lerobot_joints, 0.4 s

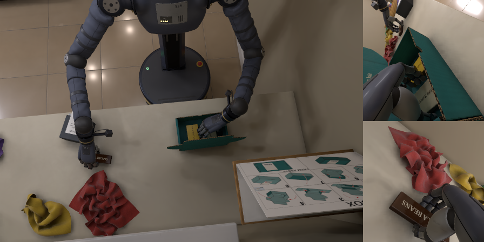R joints 29 43 -23 82 33 -61 25, 624 -409 16, 3 -1 -100, 98 -19 3, 36, tips 16 22 124, 21 73 125, 4 73 125, -13 72 122, -27 70 109. L joints 27 28 -27 95 63 -72 -67, 550 134 22, 34 -2 -94, -3 100 -4, 70, tips 15 -4 125, 22 -89 125, 4 -89 126, -13 -90 122, -27 -90 109. Torso joints 708. Base. Camera 801 -30 1279, -24 2 -97, 10 100 0
{"right_j1.pos": 29.0, "right_j2.pos": 43.1, "right_j3.pos": -22.8, "right_j4.pos": 82.1, "right_j5.pos": 32.6, "right_j6.pos": -61.4, "right_j7.pos": 24.6, "right_grip.pos": 37, "right_thumb_x.pos": 15.9, "right_thumb_y.pos": 22.0, "right_thumb_z.pos": 124.0, "right_index_x.pos": 21.3, "right_index_y.pos": 72.6, "right_index_z.pos": 125.1, "right_middle_x.pos": 3.9, "right_middle_y.pos": 72.7, "right_middle_z.pos": 125.1, "right_ring_x.pos": -12.6, "right_ring_y.pos": 71.9, "right_ring_z.pos": 121.5, "right_little_x.pos": -27.2, "right_little_y.pos": 70.3, "right_little_z.pos": 109.5, "left_j1.pos": 27.1, "left_j2.pos": 27.8, "left_j3.pos": -26.8, "left_j4.pos": 95.1, "left_j5.pos": 63.0, "left_j6.pos": -71.9, "left_j7.pos": -67.5, "left_grip.pos": 73, "left_thumb_x.pos": 14.6, "left_thumb_y.pos": -3.7, "left_thumb_z.pos": 124.5, "left_index_x.pos": 21.5, "left_index_y.pos": -88.8, "left_index_z.pos": 125.4, "left_middle_x.pos": 4.3, "left_middle_y.pos": -89.3, "left_middle_z.pos": 125.8, "left_ring_x.pos": -12.7, "left_ring_y.pos": -90.0, "left_ring_z.pos": 121.6, "left_little_x.pos": -27.1, "left_little_y.pos": -90.0, "left_little_z.pos": 108.7, "t1.pos": 708.0, "forward.pos": 0.0, "left.pos": 0.0, "turn_left.pos": 0.0}

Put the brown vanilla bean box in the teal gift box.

{"right_j1.pos": 30.6, "right_j2.pos": 43.7, "right_j3.pos": -22.6, "right_j4.pos": 86.4, "right_j5.pos": 33.0, "right_j6.pos": -66.3, "right_j7.pos": 25.9, "right_grip.pos": 22, "right_thumb_x.pos": 15.9, "right_thumb_y.pos": 31.3, "right_thumb_z.pos": 122.2, "right_index_x.pos": 21.2, "right_index_y.pos": 66.3, "right_index_z.pos": 124.1, "right_middle_x.pos": 4.0, "right_middle_y.pos": 71.3, "right_middle_z.pos": 124.1, "right_ring_x.pos": -12.4, "right_ring_y.pos": 70.4, "right_ring_z.pos": 121.5, "right_little_x.pos": -27.2, "right_little_y.pos": 70.1, "right_little_z.pos": 109.4, "left_j1.pos": 31.6, "left_j2.pos": 28.7, "left_j3.pos": -24.3, "left_j4.pos": 100.8, "left_j5.pos": 64.6, "left_j6.pos": -79.2, "left_j7.pos": -60.7, "left_grip.pos": 72, "left_thumb_x.pos": 15.1, "left_thumb_y.pos": -5.7, "left_thumb_z.pos": 124.5, "left_index_x.pos": 21.0, "left_index_y.pos": -87.4, "left_index_z.pos": 125.4, "left_middle_x.pos": 4.4, "left_middle_y.pos": -89.5, "left_middle_z.pos": 125.8, "left_ring_x.pos": -12.7, "left_ring_y.pos": -89.0, "left_ring_z.pos": 121.6, "left_little_x.pos": -27.2, "left_little_y.pos": -90.4, "left_little_z.pos": 108.5, "t1.pos": 708.1, "forward.pos": 0.0, "left.pos": 0.0, "turn_left.pos": 0.0}
